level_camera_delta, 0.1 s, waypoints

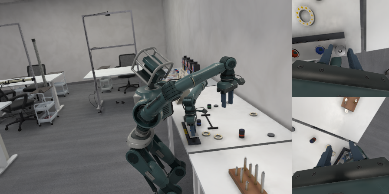R 374 419 1006, 1 100 1, -79 1 -62, 49. L 232 664 1179, 9 100 -3, -35 0 -94, 42. Base. Camera 747, -3 32 95, 99 11 0

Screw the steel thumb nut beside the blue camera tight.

R500500500501500500500 L500500500503500508500
